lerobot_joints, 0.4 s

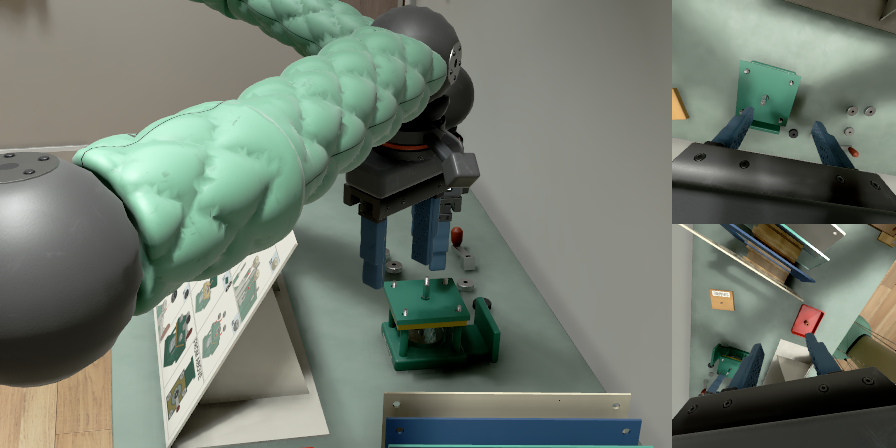R joints 100 37 -99 101 -83 85 113, 788 -112 312, 0 0 -100, -77 -64 0, 58. L joints 85 40 -97 87 86 -79 53, 879 232 142, 0 0 -100, -11 99 0, 81. Torso joints 744. Camera 646 -1041 845, 8 88 -46, 100 -8 2
{"right_j1.pos": 99.7, "right_j2.pos": 37.2, "right_j3.pos": -99.0, "right_j4.pos": 101.3, "right_j5.pos": -83.4, "right_j6.pos": 85.2, "right_j7.pos": 113.3, "right_grip.pos": 53, "left_j1.pos": 85.3, "left_j2.pos": 40.4, "left_j3.pos": -97.3, "left_j4.pos": 86.7, "left_j5.pos": 86.5, "left_j6.pos": -78.9, "left_j7.pos": 53.2, "left_grip.pos": 74, "t1.pos": 743.5}

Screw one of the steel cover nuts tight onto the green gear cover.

{"right_j1.pos": 99.7, "right_j2.pos": 37.1, "right_j3.pos": -98.9, "right_j4.pos": 101.2, "right_j5.pos": -83.3, "right_j6.pos": 85.3, "right_j7.pos": 113.2, "right_grip.pos": 53, "left_j1.pos": 84.0, "left_j2.pos": 44.8, "left_j3.pos": -97.3, "left_j4.pos": 82.2, "left_j5.pos": 86.9, "left_j6.pos": -77.5, "left_j7.pos": 48.5, "left_grip.pos": 55, "t1.pos": 742.6}
